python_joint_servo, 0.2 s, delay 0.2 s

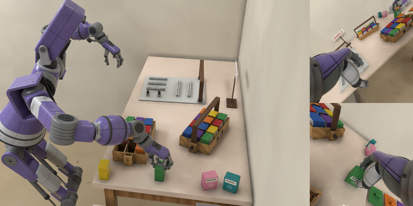R joints 128 62 -120 97 59 -48 64, 582 -339 67, 0 0 -100, 98 -21 0, 34, tips 15 22 124, 24 72 125, 7 72 125, -10 40 61. L joints 105 112 -64 131 105 -62 -2, 341 363 223, 0 0 -100, -92 39 0, 54, tips 15 -12 124, 24 -81 125, 6 -81 125, -10 -40 66. Torso joints 432. Base. Camera 521 -1425 1064, 3 85 -53, 100 -4 0
right.servo_j([2.241, 1.078, -2.102, 1.694, 1.024, -0.839, 1.116])
right.gripper.move(0.034)
right.move_thumb(0.015, 0.022, 0.124)
right.move_index(0.024, 0.072, 0.125)
right.move_middle(0.007, 0.072, 0.125)
right.move_ring(-0.010, 0.040, 0.061)
left.servo_j([1.831, 1.953, -1.116, 2.285, 1.828, -1.089, -0.032])
left.gripper.move(0.054)
left.move_thumb(0.015, -0.012, 0.124)
left.move_index(0.024, -0.081, 0.125)
left.move_middle(0.006, -0.081, 0.125)
left.move_ring(-0.010, -0.040, 0.066)
torso.move(0.432)
base.move(0.000, 0.000, 0.000)

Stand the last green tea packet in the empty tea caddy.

right.servo_j([2.291, 1.095, -2.073, 1.712, 1.081, -0.896, 1.059])
right.gripper.move(0.019)
right.move_thumb(0.016, 0.041, 0.120)
right.move_index(0.022, 0.062, 0.123)
right.move_middle(0.006, 0.063, 0.122)
right.move_ring(-0.010, 0.042, 0.057)
left.move_middle(0.006, -0.082, 0.125)
